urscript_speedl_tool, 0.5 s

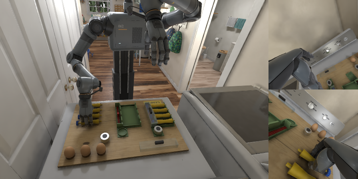R -224 594 547, 1 100 1, 17 1 -98, 14, tips 17 31 123, 25 61 125, 6 62 124, -13 40 63. L 78 187 529, 0 100 0, -27 0 96, 96, tips 17 13 122, 29 -106 123, 6 -107 125, -18 -107 121. Base. Camera 1546, 3 55 83, 100 -5 0

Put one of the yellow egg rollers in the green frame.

speedl(in_tool([0.021, 0.004, -0.029, 0.00, 0.00, 0.00]), a=5) # right
rq_move(255) # right
set_thumb([0.000, 0.000, 0.000]) # right
set_index([0.000, 0.000, 0.000]) # right
set_middle([0.000, 0.000, 0.000]) # right
set_ring([0.000, 0.001, -0.006]) # right
speedl(in_tool([0.000, 0.000, 0.000, 0.00, 0.00, 0.00]), a=5) # left
rq_move(0) # left
set_thumb([0.000, 0.000, 0.000]) # left
set_index([0.000, 0.000, 0.000]) # left
set_middle([0.000, 0.000, 0.000]) # left
set_ring([0.000, 0.000, 0.000]) # left
set_base([0.000, 0.000, 0.000])
